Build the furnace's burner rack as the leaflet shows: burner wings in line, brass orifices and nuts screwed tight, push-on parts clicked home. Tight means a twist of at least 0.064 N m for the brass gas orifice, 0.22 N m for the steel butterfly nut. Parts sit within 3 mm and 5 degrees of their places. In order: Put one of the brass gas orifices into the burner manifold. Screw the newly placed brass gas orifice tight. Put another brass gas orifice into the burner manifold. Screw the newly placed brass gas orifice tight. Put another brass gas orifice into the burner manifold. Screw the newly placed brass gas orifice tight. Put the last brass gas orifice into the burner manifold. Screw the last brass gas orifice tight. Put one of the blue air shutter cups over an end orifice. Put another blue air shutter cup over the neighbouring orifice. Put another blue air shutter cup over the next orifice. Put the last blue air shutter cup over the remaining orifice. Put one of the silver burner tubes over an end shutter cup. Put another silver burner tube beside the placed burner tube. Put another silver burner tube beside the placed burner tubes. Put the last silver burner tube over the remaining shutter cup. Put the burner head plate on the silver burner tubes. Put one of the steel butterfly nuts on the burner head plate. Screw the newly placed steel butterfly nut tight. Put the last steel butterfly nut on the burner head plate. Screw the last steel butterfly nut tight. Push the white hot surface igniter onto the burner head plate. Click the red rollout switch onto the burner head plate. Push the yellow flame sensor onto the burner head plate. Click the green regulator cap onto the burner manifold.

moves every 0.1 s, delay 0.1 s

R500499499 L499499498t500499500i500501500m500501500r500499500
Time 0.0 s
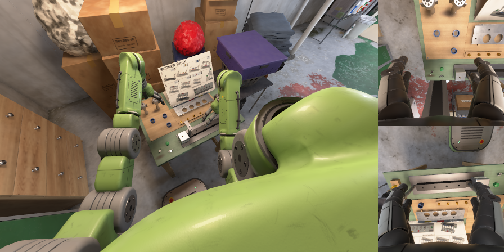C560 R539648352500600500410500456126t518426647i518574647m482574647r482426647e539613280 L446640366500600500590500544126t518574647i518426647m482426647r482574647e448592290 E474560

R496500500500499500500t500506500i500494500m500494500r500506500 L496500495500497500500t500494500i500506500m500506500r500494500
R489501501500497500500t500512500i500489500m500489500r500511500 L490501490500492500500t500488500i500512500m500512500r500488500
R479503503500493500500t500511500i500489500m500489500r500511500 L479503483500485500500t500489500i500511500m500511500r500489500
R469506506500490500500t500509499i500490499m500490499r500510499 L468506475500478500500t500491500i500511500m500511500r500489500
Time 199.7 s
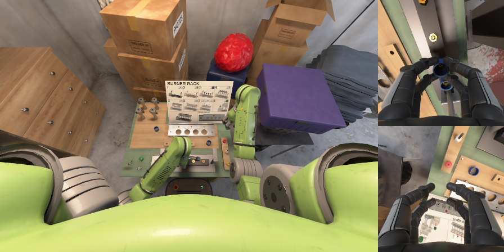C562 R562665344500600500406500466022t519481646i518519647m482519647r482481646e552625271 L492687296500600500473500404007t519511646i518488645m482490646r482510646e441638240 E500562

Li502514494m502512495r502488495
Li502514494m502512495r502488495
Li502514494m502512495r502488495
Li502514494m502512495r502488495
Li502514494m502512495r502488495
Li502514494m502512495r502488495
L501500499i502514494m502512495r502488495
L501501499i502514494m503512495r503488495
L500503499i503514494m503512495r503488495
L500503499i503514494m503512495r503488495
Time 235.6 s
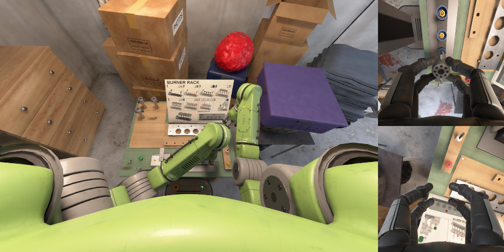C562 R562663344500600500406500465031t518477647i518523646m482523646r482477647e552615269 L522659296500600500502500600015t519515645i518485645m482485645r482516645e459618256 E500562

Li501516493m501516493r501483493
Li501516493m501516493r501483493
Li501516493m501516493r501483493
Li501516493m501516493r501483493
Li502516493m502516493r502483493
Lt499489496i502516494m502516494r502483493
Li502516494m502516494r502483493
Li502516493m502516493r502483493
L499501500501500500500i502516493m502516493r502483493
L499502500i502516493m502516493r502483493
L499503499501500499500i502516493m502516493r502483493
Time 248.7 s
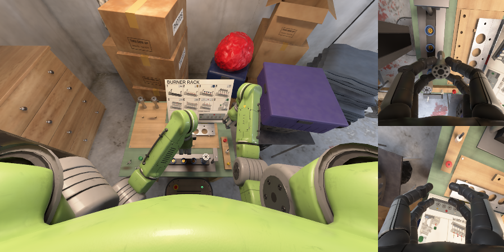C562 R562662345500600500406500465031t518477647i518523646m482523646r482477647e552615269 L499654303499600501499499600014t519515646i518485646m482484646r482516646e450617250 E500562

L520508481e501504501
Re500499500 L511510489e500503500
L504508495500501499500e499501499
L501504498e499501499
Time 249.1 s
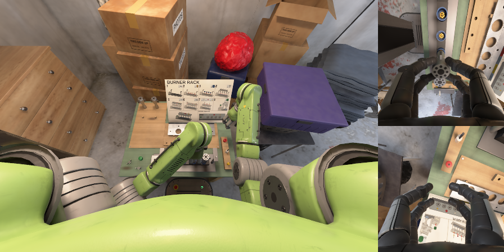C562 R562663344500600500406500465031t518477647i518523646m482523646r482477647e552614269 L507658296500600500500500600014t519515646i518485646m482484646r482516646e450618250 E500562

L500501498
hold
hold
hold
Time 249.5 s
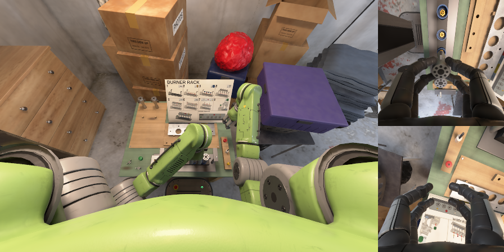C562 R562663344500600500406500465031t518477647i518523646m482523646r482477647e552614269 L507658296500600500500500600014t519515646i518485646m482484646r482516646e449619250 E500562

hold
hold
hold
hold
hold
L499500499
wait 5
Lt499489495i501516493m501518493r501483493
Li501516493m501518493r501483493
Li501516493m501518493r501483493
Li501516494m501518493r501483493
L499500499i501516494m501518493r501483493
L498501500500502500500i501516494m501518493r501483493
L498502500500503500500i501516493m501518493r501483493
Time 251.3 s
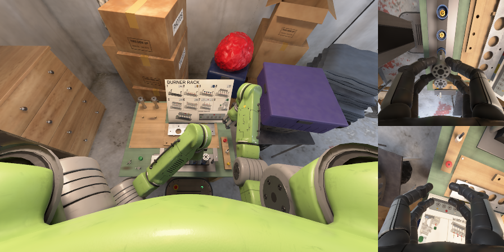C562 R562663344500600500406500465031t518477647i518523646m482523646r482477647e552614269 L507659296500600500502500600014t518515646i518485646m482484646r482516646e449619250 E500562

L499504500i501516493m501518493r501483493
L500504500501501499500i501516493m501518493r501483493
L500504499i501516493m501518493r501483493
L499505498500500500500i501516493m501518493r501483493
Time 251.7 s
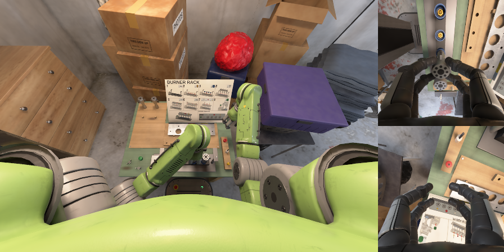C562 R562663344500600500406500465031t518477647i518523646m482523646r482477647e552614269 L507661296501600501504499600014t518515646i518485646m482484646r482516646e449620250 E500562

L499505499i501516493m501518493r501483493
L500505499i502516494m502518493r502483493
L500505499i502516494m502518493r502483493
L500505499i502516493m502518493r502483493
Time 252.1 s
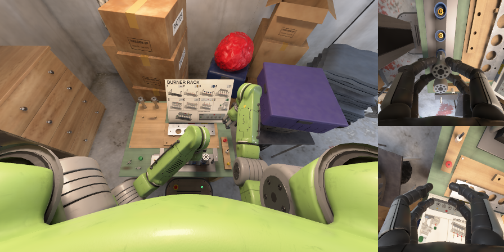C562 R562663344500600500406500465031t518477647i518523646m482523646r482477647e552614269 L507663296501600501504499600014t518515646i518485646m482484646r482516646e449622250 E500562

L499505499i502516493m502518493r502483493
L499504499i502516493m502518493r502483493
L500503499i502516493m502518493r502483493
L500502499i502516493m502518493r502483493
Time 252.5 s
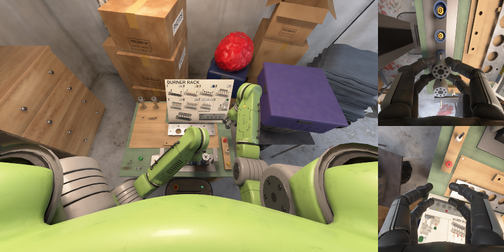C562 R562663344500600500406500465031t518477647i518523646m482523646r482477647e552614269 L507666296501600501504499600014t518515646i518485646m482484646r482516646e449623249 E500562

Li502516494m502518493r502483493
L499500499i502516494m502518493r502483493
Li502516494m502518493r502483493
L500500499i502516493m502518493r502483493
Lt499489496i502516493m502518493r502483493
Li502516493m502518493r502483493
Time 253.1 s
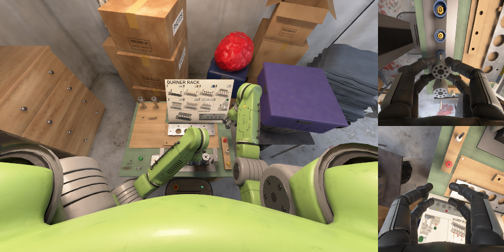C562 R562663345500600500406500465031t518477647i518523646m482523646r482477647e552614269 L507666297501600501504499600014t518515646i518485646m482484646r482516646e449623249 E500562

Lt499492497i501512495m501514495r501487495
Lt500497499i500504499m500505499r500495499
Lt500501500i500499500m500499500r500501500
Li500499500m500499500r500501500
Lt500501500i500498500m500498500r500501500
Lt500502500i500498500m500498500r500502500
Lt500506500i500494500m500494500r500506500
Lt500513500i500488500m500489500r500512500
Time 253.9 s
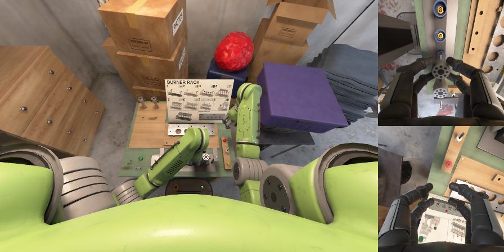C562 R562663345500600500406500465031t518477647i518523646m482523646r482477647e552614269 L507666296501600500504499600023t519519646i518480646m482480646r482520646e449623249 E500562

Lt500511500i500491500m500491500r500510500
Lt500506500m500495500r500505500
Lt500501500
hold
L499498499
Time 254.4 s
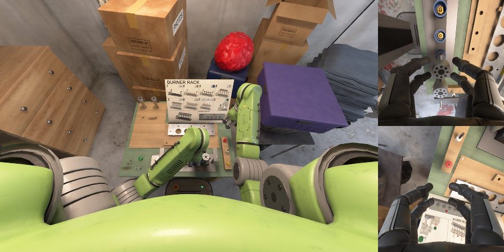C562 R562663345500600500406500465031t518477647i518523646m482523646r482477647e552614269 L507666297501600501504499600042t519529646i518472646m482471646r482529646e449623249 E500562

Re500503501 L499491499
L498483500
L491476508
L481473519
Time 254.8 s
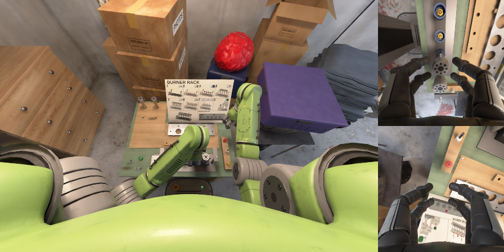C562 R562663345500600500406500465031t518477647i518523646m482523646r482477647e552615270 L505659298501600501504499600042t519529646i518472646m482471646r482529646e449620250 E500562

L472481529
L466493535500501501500
L464501537
L463504538
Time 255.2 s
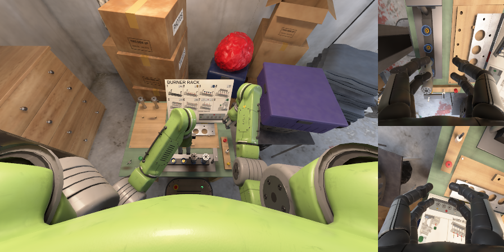C562 R562663345500600500406500465031t518477647i518523646m482523646r482477647e552615270 L492655313501600500504500600042t519529646i518472646m482471646r482529646e451615251 E500562

L464506539501501500500
L465506540
L466506541501501501500
L467506542
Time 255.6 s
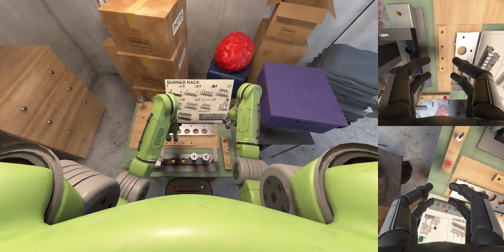C562 R562663344500600500406500465031t518477647i518523646m482523646r482477647e552615269 L476658331501600499506501600042t519529646i518472646m482471646r482529646e453615260 E500562

L469505543
L470505544
L472505545501501501500
L473506546
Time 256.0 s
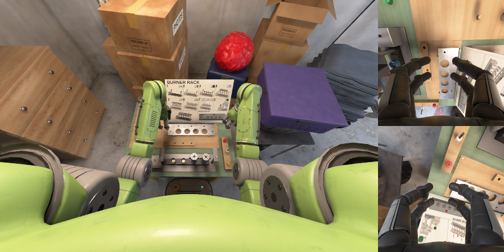C562 R562663344500600500406500465031t518477647i518523646m482523646r482477647e552615269 L463660350501600499506501600042t519529646i518471646m482471646r482529646e454614276 E500562

L474505546
L475505546502501500500
L476505547
L477505548
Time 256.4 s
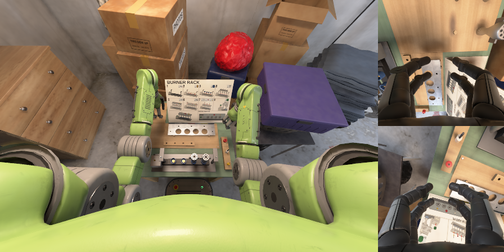C562 R562663344500600500406500465031t518477647i518523646m482523646r482477647e552615269 L452663370501600499508501600042t519529646i518471646m482471646r482529646e451611294 E500562

L478504549502501501500
L479504548
L480504546
L483504543
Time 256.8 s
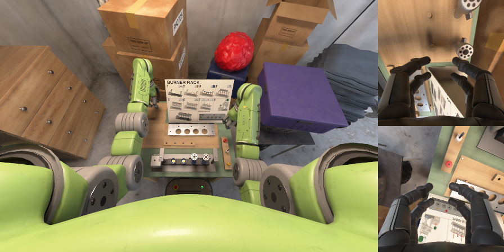C562 R562663344500600500406500465031t518477647i518523646m482523646r482477647e552615268 L443666391500600498509502600042t519529646i518471646m482471646r482529646e447602315 E500562

L487502533
L491500522
L496500512
L498499506
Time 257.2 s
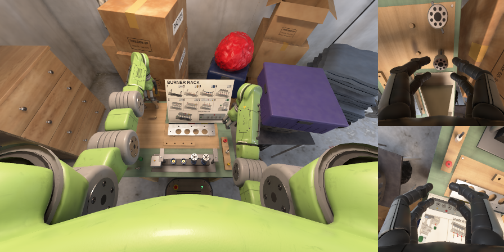C562 R562663344500600500406500465031t518477647i518523646m482523646r482477647e552615268 L438667402500600499509501600042t519529646i518471646m482471646r482529646e444592326 E500562

hold
hold
hold
hold
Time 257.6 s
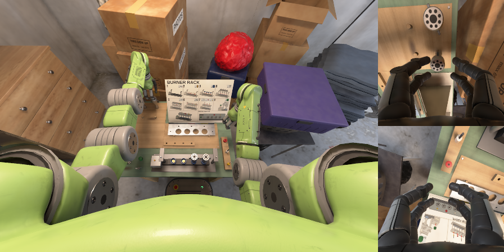C562 R562663344500600500406500465031t518477647i518523646m482523646r482477647e552615268 L438667403500600500509500600042t519529646i518471646m482471646r482529646e444591327 E500562

hold
hold
hold
L501499498
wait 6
L501505494500501500500
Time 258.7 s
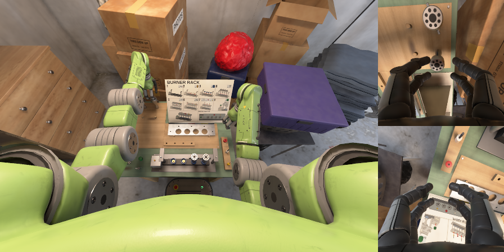C562 R562663344500600500406500465031t518477647i518523646m482523646r482477647e552615268 L438667403500600500509500600042t519529646i518471646m482471646r482529646e444592327 E500562

L502511491
L502514492500501500500
L501513495
L501511496
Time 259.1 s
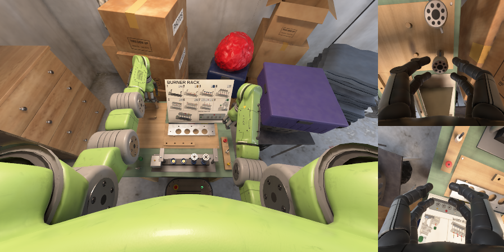C562 R562663344500600500406500465031t518477647i518523646m482523646r482477647e552615268 L439672401500600500510500599042t519529646i518471646m482471646r482529646e445596325 E500562

L501506498
hold
L500499498
hold
